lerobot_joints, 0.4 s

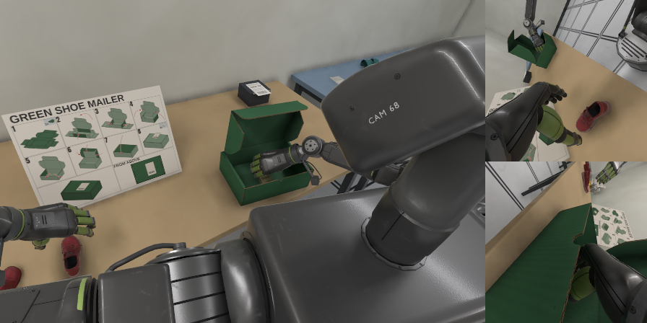R joints 53 36 -68 73 96 -40 -95, 585 -123 803, 55 9 -83, -16 99 1, 34, tips 15 19 124, 21 69 126, 4 66 125, -13 61 122, -28 63 109. L joints 23 95 -51 96 141 -43 -115, 380 457 877, 35 8 -93, -20 98 1, 86, tips 15 4 125, 21 -97 125, 4 -97 125, -12 -97 122, -28 -97 106. Torso joints 431. Base. Camera -95 237 1516, 69 -29 -66, -28 -95 12
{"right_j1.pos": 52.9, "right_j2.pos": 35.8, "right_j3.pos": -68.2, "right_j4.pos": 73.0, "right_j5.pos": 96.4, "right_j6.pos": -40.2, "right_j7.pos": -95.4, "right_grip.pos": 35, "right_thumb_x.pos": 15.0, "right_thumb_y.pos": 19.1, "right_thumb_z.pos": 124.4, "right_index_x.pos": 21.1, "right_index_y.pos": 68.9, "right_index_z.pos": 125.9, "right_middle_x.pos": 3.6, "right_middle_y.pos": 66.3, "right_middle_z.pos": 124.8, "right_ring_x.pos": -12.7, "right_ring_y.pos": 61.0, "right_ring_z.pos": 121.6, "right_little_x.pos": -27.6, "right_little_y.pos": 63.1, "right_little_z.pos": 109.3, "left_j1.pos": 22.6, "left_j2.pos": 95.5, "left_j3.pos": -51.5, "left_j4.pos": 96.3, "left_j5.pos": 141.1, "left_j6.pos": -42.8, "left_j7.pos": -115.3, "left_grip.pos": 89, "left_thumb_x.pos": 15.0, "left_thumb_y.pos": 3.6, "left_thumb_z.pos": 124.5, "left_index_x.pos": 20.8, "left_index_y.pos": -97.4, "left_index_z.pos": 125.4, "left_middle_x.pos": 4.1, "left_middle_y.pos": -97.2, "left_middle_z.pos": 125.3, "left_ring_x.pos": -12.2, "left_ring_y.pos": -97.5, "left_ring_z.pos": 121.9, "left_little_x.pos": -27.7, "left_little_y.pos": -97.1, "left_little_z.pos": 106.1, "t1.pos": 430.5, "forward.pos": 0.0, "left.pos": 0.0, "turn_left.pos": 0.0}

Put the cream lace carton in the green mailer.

{"right_j1.pos": 52.9, "right_j2.pos": 35.7, "right_j3.pos": -68.3, "right_j4.pos": 72.8, "right_j5.pos": 96.3, "right_j6.pos": -40.4, "right_j7.pos": -95.3, "right_grip.pos": 47, "right_thumb_x.pos": 14.9, "right_thumb_y.pos": 11.2, "right_thumb_z.pos": 124.0, "right_index_x.pos": 21.2, "right_index_y.pos": 78.4, "right_index_z.pos": 125.5, "right_middle_x.pos": 3.5, "right_middle_y.pos": 75.0, "right_middle_z.pos": 124.6, "right_ring_x.pos": -12.7, "right_ring_y.pos": 70.6, "right_ring_z.pos": 121.6, "right_little_x.pos": -27.1, "right_little_y.pos": 72.3, "right_little_z.pos": 109.3, "left_j1.pos": 20.0, "left_j2.pos": 89.1, "left_j3.pos": -55.1, "left_j4.pos": 90.9, "left_j5.pos": 142.3, "left_j6.pos": -38.3, "left_j7.pos": -121.4, "left_grip.pos": 74, "left_thumb_x.pos": 15.2, "left_thumb_y.pos": -3.8, "left_thumb_z.pos": 124.6, "left_index_x.pos": 20.7, "left_index_y.pos": -88.1, "left_index_z.pos": 125.4, "left_middle_x.pos": 4.2, "left_middle_y.pos": -88.1, "left_middle_z.pos": 125.2, "left_ring_x.pos": -12.1, "left_ring_y.pos": -90.2, "left_ring_z.pos": 121.8, "left_little_x.pos": -27.7, "left_little_y.pos": -89.9, "left_little_z.pos": 109.0, "t1.pos": 430.4, "forward.pos": 0.1, "left.pos": -0.2, "turn_left.pos": 0.0}
